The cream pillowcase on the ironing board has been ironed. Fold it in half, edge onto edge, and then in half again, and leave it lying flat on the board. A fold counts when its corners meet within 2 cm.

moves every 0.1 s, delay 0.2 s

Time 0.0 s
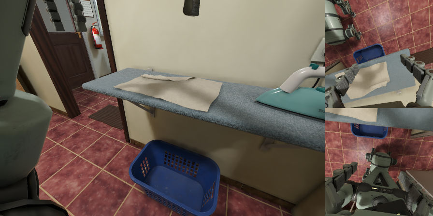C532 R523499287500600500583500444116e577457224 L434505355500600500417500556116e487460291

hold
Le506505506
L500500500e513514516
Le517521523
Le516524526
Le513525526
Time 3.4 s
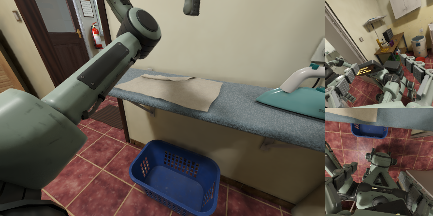C532 R523499287500600500583500444116e577457224 L450449300526508404406527477112e482511337

L541512544501474495460e439538514
L539518549503475496460e442534507
L534524552505477498460e451529501
L531529552506479499460e458524498
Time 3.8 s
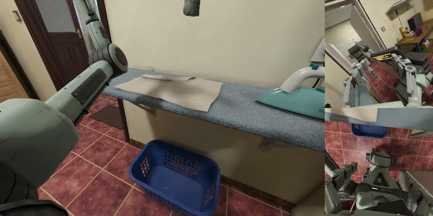C532 R523500287500600500583500444116e577457224 L467454319560506420424534445076e457528344

L530532551508480501460e460518496
R500502502500502500460 L527535550510482503460e459513493
R501504506500505500460 L524537548510485504460e456509490
R502508511500509500460 L523541546511486505464e456505488
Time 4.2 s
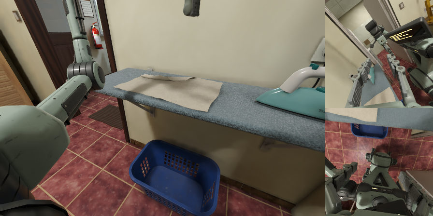C532 R523500287500600500582500443116e577457224 L481468341580515442441541430036e439536342

R503512516500513500500 L523546547513487508500e462500487
R504515520500517500500 L520547546514489509500e472494490
R504517523500519500460 L517548544514491510500e483494494
R504518524500520500460 L516550542515492512500e495498498
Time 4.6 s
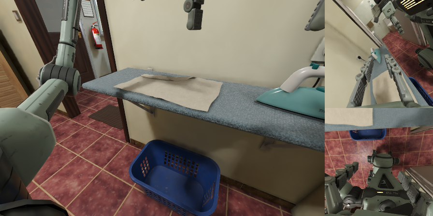C532 R524505294500600500570500428101e575457227 L491486361586533461449549429036e424536337

R505518524500521500460 L514551541517493514500e502500501
R505517524501521500463 L512551539518496516500e504497502
R504518524501520500500 L509550538518498518500e503493502
R504519524501520499500 L505549538520499520500
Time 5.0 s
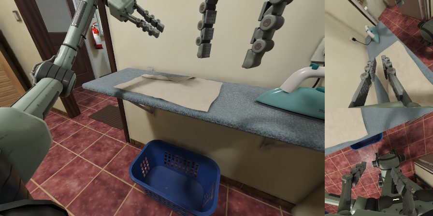C532 R526513305500600500544500410071e571458233 L497509379579557479444554437005e424535337

R505519524501520499500 L501550540522501523500
R505521524500520500500 L497547540522503525500
R505522524500521500500e489509516 L493539538522505525500
R504522524501521500500e487509515 L490530534520506525500
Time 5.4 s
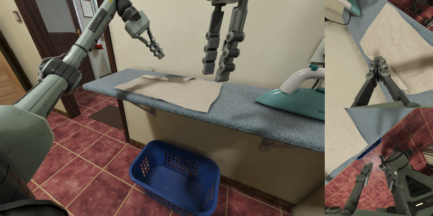C532 R528522315500600499514499401038e567461240 L498531396556583500426550455000e429533339

R503522524501520500500e489509516 L488521531518507524500
R505522524501520500500 L487513530518508524500
R504522524500520500500e497514520 L485508530518508524500
R504522523500519500500e502518522 L486502527516508523500
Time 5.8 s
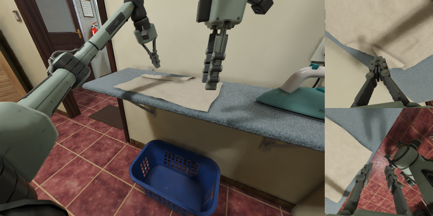C532 R530532326500600500482500402038e562465248 L492541410524595521407528476000e435529341

R504520521501518500500e504518519 L489498523513507520500
R503516517501515500500e504516515 L492496516510505515500
R502512513501511499500e503513512 L494496509506503508500
R502507508501507499500 L498497504503501504500
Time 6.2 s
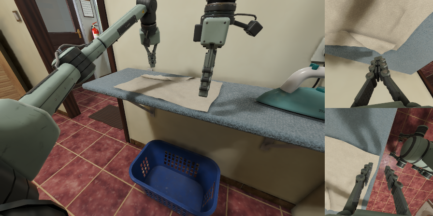C532 R532540335500600499456499410038e563473257 L487541420499592538401503489000e438526341

hold
R500500500 L501500500
hold
hold
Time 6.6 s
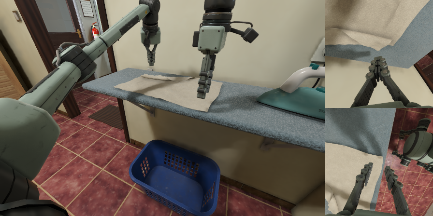C532 R532542338500600500450500413038e563475259 L487540421496591541400500490000e439525341

R500504500500500500497 L500506501
R501510499 L499512501
R501516498 L499519501
R501519498 L500521501
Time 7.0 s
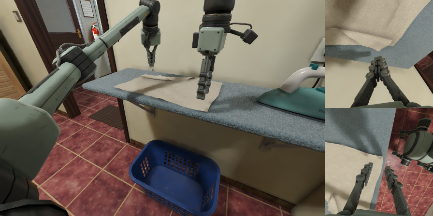C532 R532543338500600500450501413038e564475259 L487542422496591541401500490000e439526341

R501519498 L499521502
R500517499 L499519501
R500514499 L500516500
R500511500 L500512500
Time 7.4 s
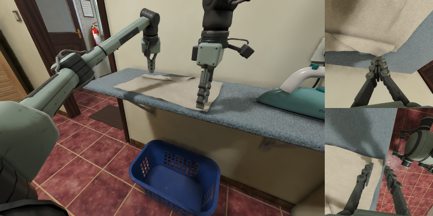C532 R533552337500600500451500413035e565476259 L486551422496591540401500490000e436530341

R500509500e507507504 L500509500
R500506500e509508504 L500505500
R500506500e505505503 L500505501
Re501503502
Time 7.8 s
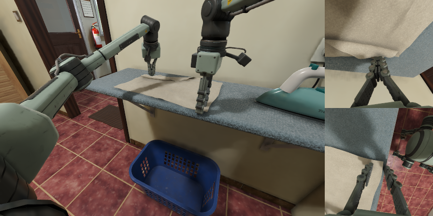C531 R533555337501600501450501413035e568478261 L486555422496591541401500490000e434533341

hold
hold
R500504500498500501493 L500504501
R500504500498500501486 L500503501
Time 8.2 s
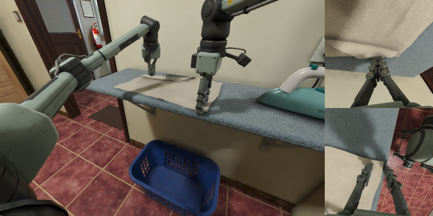C531 R533555337501600502450502413035e568479261 L486555422496591541400500490000e434533341

R501504501 L500503503
R501504502499500500480 L499503506
R501504503 L499503509
R501504503499499501493 L498503512
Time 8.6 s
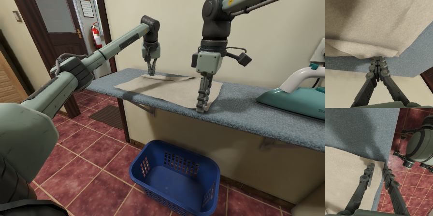C531 R533555338501600501450501413014e568479261 L486555423496591541400500490000e435532341

R502504504499499501493 L499503513
R502504504 L499503514
R502504504 L498503514
R502505504 L499503514
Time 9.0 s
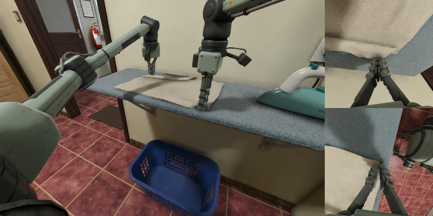C531 R534556339500600500451500413006e569480262 L486555428496591540401500490000e439531342

R502505504 L499503514
R502505504 L499503515
L499503515
L499503514
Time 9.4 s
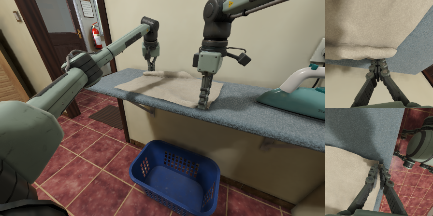C531 R534556340500600500451500413006e569481263 L485555434496591540400500490000e444529343

R501505502 L499503514
L499503514
L499503514
L499503513
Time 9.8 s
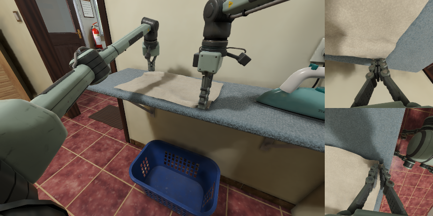C531 R535556340500600500451500413006e568481263 L485555439496592540401500490000e450527344

L498503511
L499503508
L499504505
hold
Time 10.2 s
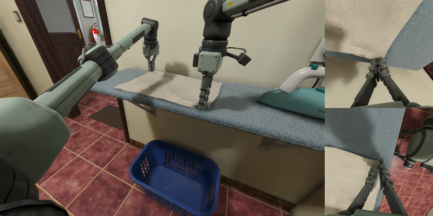C531 R535556340500600500451500413006e568481263 L485555443496591540400500490000e456525344

hold
L499499502500500500520
L498493501
L498485498500499500500
L496480493499497499540
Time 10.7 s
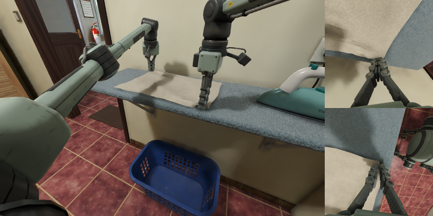C531 R535556340500600500451500413006e568481263 L484554443496591540400500490000e456523343

L491480485497494497500
L486481476495490496500
L482483467494486494500
L479486460492483493500
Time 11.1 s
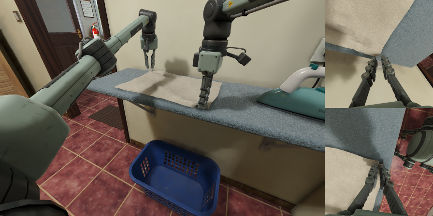C531 R535556340500600500451500413006e568481263 L481546438496593538401503483028e450521343

L476489456491480493500
L476491455490479493500
L476495454490479494500e463499489
L476500454490479494500e460496486
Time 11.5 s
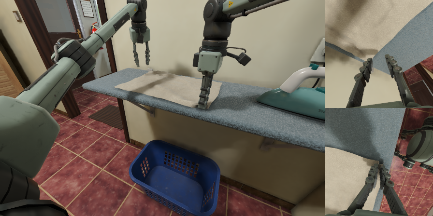C531 R535556340500600500451500413006e568481263 L472539420497596527410510457040e434523340

L475504454489479495500e458492481
L476508455489479496500e459489478
L478509457490480497500e463489477
L480509462491482498500e469494479
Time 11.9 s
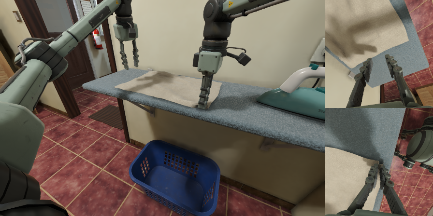C531 R535556340500600500451500413006e569481263 L461539400498599513429508430040e415521332

L484507471492486498500e478496484
L489505480494491498500e485496488
L495503489496495499500
hold
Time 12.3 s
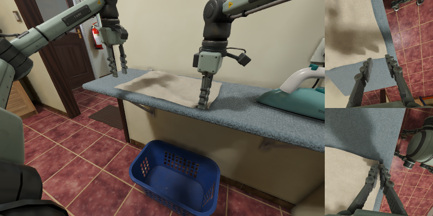C531 R535556340500600500451500413006e568481263 L453542385500600502448502414040e404519324

hold
L500501501
hold
hold
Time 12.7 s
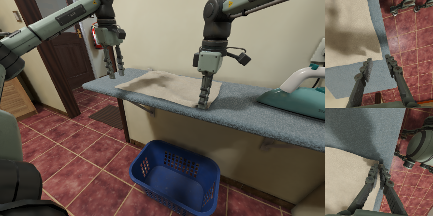C531 R535556340500600500451500413006e568481263 L452543383500600500451500413040e403518324

hold
L500501502
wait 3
L501505500
L501510500
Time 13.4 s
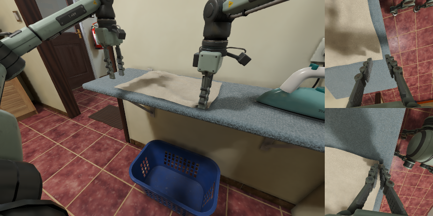C531 R535556340500600500451500413006e568481263 L452543383500600500451500413040e404518324

L501514499
L501517499
L501519500
L501518500
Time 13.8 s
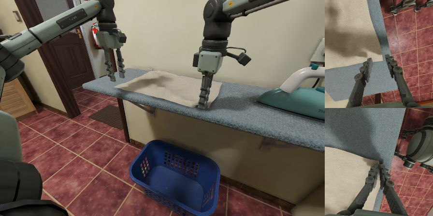C531 R535556340500600500451500413006e568481263 L452547383500600500450500413040e402520323

L501515500
L501512500
L500509500
L500506501
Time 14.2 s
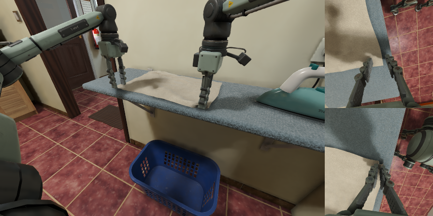C531 R535556340500600500451500413006e568481263 L453554382500600500451500413040e400523322

L500504501
hold
L499504500499500501492
hold
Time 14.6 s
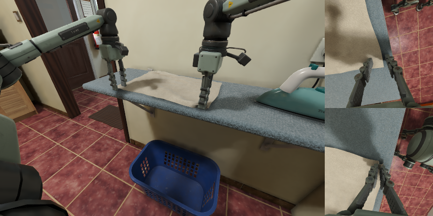C531 R535556340500600500451500413006e568481263 L453555383501600501451501413040e400523322

hold
hold
hold
hold
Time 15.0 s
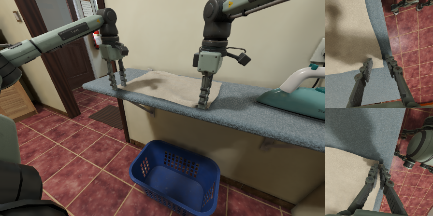C531 R535556340500600500451500413006e568481263 L453555383500600501451501413036e400523322

L500504501499500501492
L500504502
L501504503499500500490
L501505504
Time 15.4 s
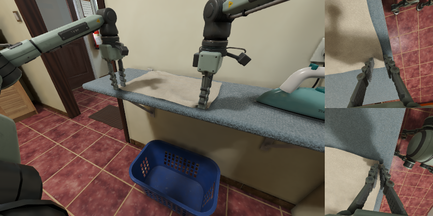C531 R535556340500600500451500413006e568481263 L453555383500600501451501413027e400523322

L502504504499500501490
L502504505
L502505505499500501494
L502505505499500500495
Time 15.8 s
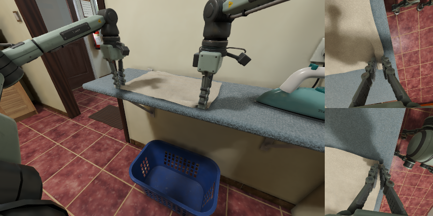C531 R535556340500600500451500413006e568481263 L454555384500600501451501413009e402522323

L502505506
L502505506
L502506505
hold
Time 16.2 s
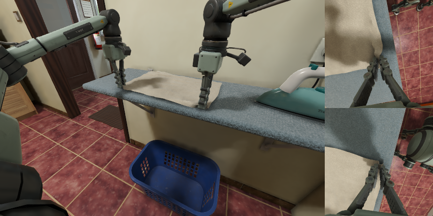C531 R535556340500600500451500413006e568481263 L454556386501600500450500413003e403522324

hold
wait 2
R501501501 L500501501
R501496500 L500496500
R501487497 L500487497
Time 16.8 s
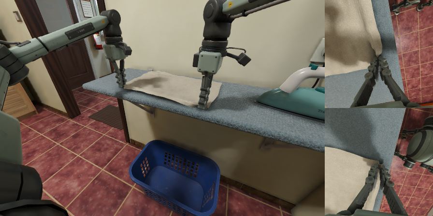C531 R535556340500600500451500413006e568481263 L455556386500600500450500413002e403522325

R500479493 L500478492501499500500
R500473490500499500500 L499473487
R500471487500498500500e499484486 L497471483500498500500e497490495
R500471485500498500500 L497471480e494482491
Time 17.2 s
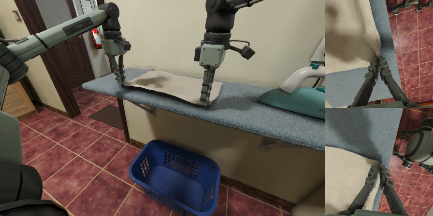C532 R535549338500600500451500413006e569478260 L455549384500600500451500413002e403520324

R500471484 L497471479500498500500e493476488
R501472485499498500500 L498472479e494473486
R501473485 L498473480499498501500e495473485
R500477487500499500500 L498476482e496477486
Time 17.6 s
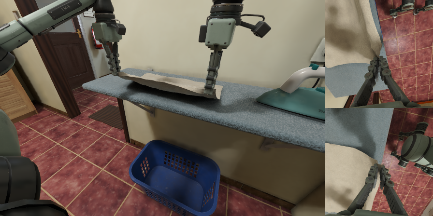C532 R535538332500600501453500412006e569472254 L454538376500600501453501412002e401514320

R500483489500499500500 L498482486500499500500e497482488
R500490494 L498490493e498490493
L499496498
hold
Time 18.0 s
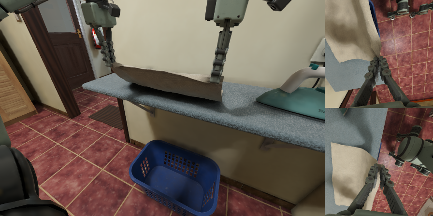C532 R535526326500600500455500411006e570467248 L453527368500600501455501410002e399503314

hold
hold
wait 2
R501500501 L501500501
R504500506 L504500506
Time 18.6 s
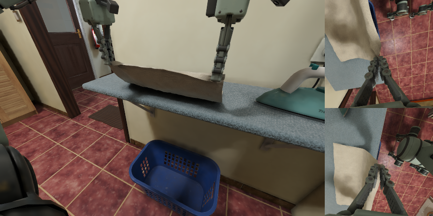C532 R535526326500600500455500411006e570468248 L452526367500600500455500411002e399503313

R508501514 L508501513e510498508
R513502523500499500500 L512502521e516498514
R518503530 L516503527500499500500e521494515
R520504535501500500500 L519504532
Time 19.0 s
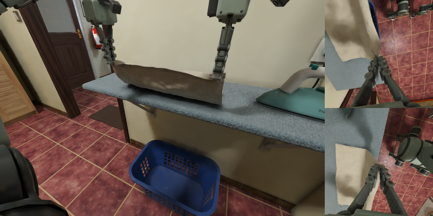C532 R537526330500600500455500410006e569471253 L455526371500600500455500411002e403502317

R521507537502500500500 L520507535
R520511537504500499500 L519511537
R519515536505500499500 L518515536
R517519533505500500500 L516520533
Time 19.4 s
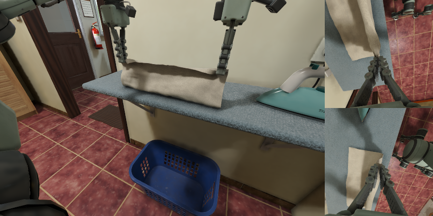C532 R546529346499600501456501410006e566482264 L463529386500600499456499410002e416497324

R515524530506500500500 L515524530
R512526525506500499500 L512526526
R510526521505500499500 L510527522e517505509
R508524516504500499500 L507525517
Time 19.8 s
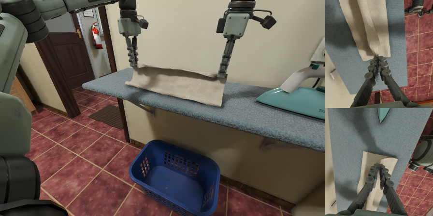C532 R554538360499600509456508411006e564492271 L470538400500600499456499410002e428499331

R506521511 L505520512
R504514507502500500500 L503515507
R502510505 L502510504
L501505502
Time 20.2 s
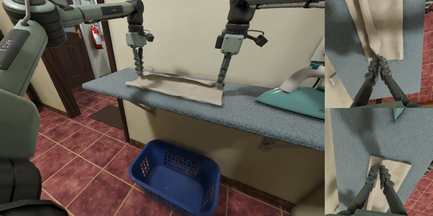C532 R557548366500599513456512411006e565498274 L473548406500600500456500410002e432501334

hold
hold
hold
hold
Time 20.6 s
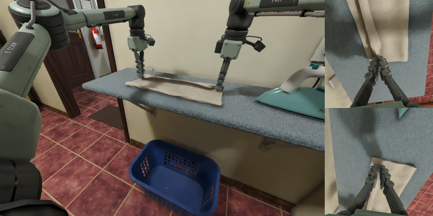C532 R557549367500599514456513411006e565498274 L474550407500600500456500410002e432502334

hold
L499499499
hold
hold
R500501500
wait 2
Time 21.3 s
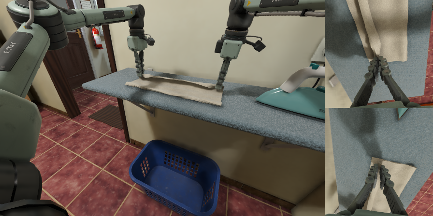C532 R557549367500599514456513411006e565498274 L474550407500600500456500410002e432502334

hold
R502503503501500500500 L501504502
R503506505502500500500 L502507504
R504508507503500500500 L503508505
R503507506503500499511 L502507504500500500515
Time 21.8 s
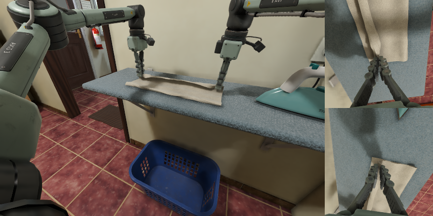C532 R558550368500599515456513411006e566499274 L474551408500600500456500410002e433502334

R502504504 L501504502
hold
hold
hold
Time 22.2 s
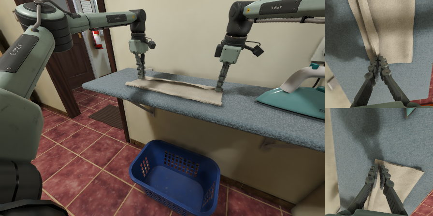C532 R559553370501598518456516412012e567499274 L475553409500600500456500410007e434503335

hold
R500500501500500500508 L500501501500500500509
R501497503501500500500 L502499503
R503495505502500500500 L503496506
